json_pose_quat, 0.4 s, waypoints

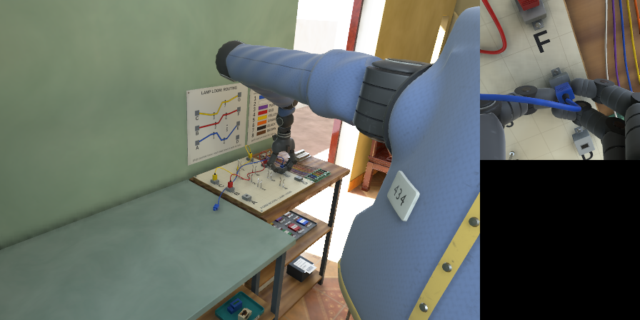R 52 -1096 33, -7 -13 -99, -95 -30 10, 2, tips 0 -13 158, 15 21 161, -15 1 158. Base. Camera 399 287 684, -10 -91 -40, -100 9 5
{"arm": {"position": [0.052, -1.096, 0.033], "rotation": [0.071, 0.807, -0.586, 0.009], "gripper": 0.002, "thumb": [0.000, -0.013, 0.158], "index": [0.015, 0.021, 0.161], "middle": [-0.015, 0.001, 0.158]}, "base": [0.000, 0.000, 0.000]}

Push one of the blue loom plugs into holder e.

{"arm": {"position": [0.052, -1.097, 0.031], "gripper": 0.025, "thumb": [0.000, -0.025, 0.159], "index": [0.015, 0.028, 0.160], "middle": [-0.015, 0.019, 0.159]}}
